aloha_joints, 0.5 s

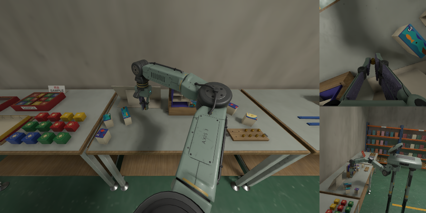R joints 22 109 -89 86 109 -93 77, 741 210 132, -1 -1 -100, 22 97 -1, 11. Torso joints 619. Base. Head 11 39. Camera 240 17 560, 76 15 -63, 20 -98 0
[0.388, 1.897, -1.556, 1.499, 1.897, -1.617, 1.345, 0.09, 0.619, 0.000, 0.000, 0.000, 0.197, 0.679]

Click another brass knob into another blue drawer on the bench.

[0.025, 1.895, -1.650, 1.211, 1.899, -1.613, 1.885, 0.00, 0.618, 0.000, 0.000, 0.000, 0.196, 0.679]
